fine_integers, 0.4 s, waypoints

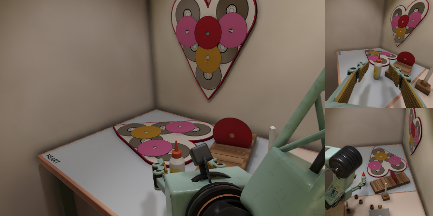R 555 -17 110, 60 75 -28, 78 -63 -2, 80. Camera 192 -330 411, 67 67 -32, 69 -72 -6
55536,-1706,10976,-19533,-9168,-14496,8005

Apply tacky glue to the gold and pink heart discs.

55216,-1912,10471,-19240,-9433,-14795,8005
